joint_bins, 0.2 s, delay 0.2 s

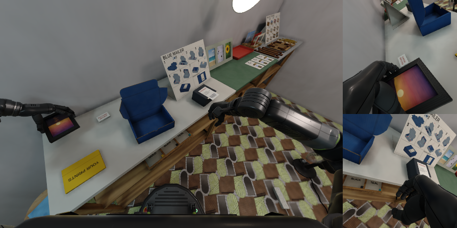R joints 56 59 -54 128 54 -80 47, 413 -203 943, -7 -1 -100, 96 26 -7, 27, tips 15 26 124, 21 68 125, 4 68 125, -13 69 122, -28 71 109. L joints 83 83 -92 66 133 -68 -70, 416 554 920, -5 -9 -99, -73 68 -3, 96, tips 15 22 118, 21 -110 123, 4 -110 124, -13 -110 120, -28 -102 104. Torso joints 298. Base. Head 0 48. Camera 88 2 1384, 64 0 -77, 0 -100 0

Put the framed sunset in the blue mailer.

128 128 128 128 128 128 128 74 128 128 128 128 128 128 128 128 128 128 128 128 128 128 128 128 128 128 127 128 128 128 255 128 128 128 128 128 128 128 128 128 128 128 128 128 128 128 128 117 119 143 128 128
